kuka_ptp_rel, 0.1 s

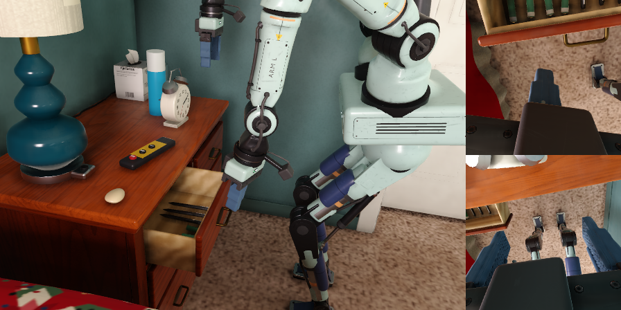R joints -25 41 -3 80 -23 60 33, 429 -18 379, 0 0 -100, 0 -100 0, 94. L joints 31 38 -9 120 -28 -6 -31, 255 381 149, 20 -1 -98, -33 -94 -6, 0. Torso joints 277. Camera 126 1066 630, 17 -87 -46, -97 -22 5

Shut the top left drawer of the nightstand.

L: PTP_REL {A1 0.46, A2 2.96, A3 0.25, A4 -2.35, A5 -0.87, A6 -1.55, A7 -0.67}
